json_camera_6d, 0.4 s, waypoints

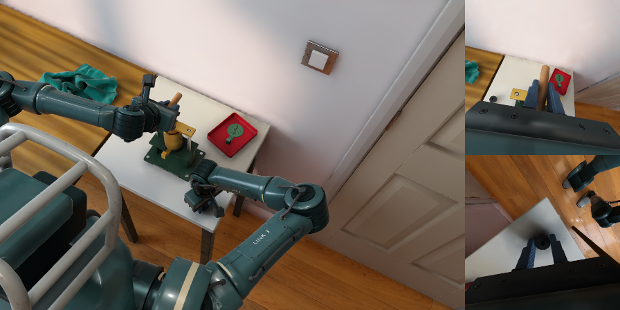R -86 152 1198, -8 50 86, -75 54 -38, 29. L -163 -128 1054, 29 -28 91, 89 42 -16, 17. Base. Camera 1138, 9 -49 -87
{"right": {"position": [-0.086, 0.152, 1.198], "rotation": [0.661, 0.674, -0.328, -0.746, 0.544, -0.384], "gripper": 0.029}, "left": {"position": [-0.163, -0.128, 1.054], "rotation": [0.339, -0.864, -0.372, 0.895, 0.418, -0.157], "gripper": 0.017}, "base": [0.000, 0.000, 0.000]}

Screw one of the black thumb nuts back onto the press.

{"right": {"position": [-0.085, 0.149, 1.193], "rotation": [0.660, 0.676, -0.328, -0.747, 0.544, -0.383], "gripper": 0.001}, "left": {"position": [-0.163, -0.128, 1.053], "rotation": [0.338, -0.864, -0.374, 0.895, 0.418, -0.158], "gripper": 0.001}, "base": [0.000, 0.000, 0.000]}
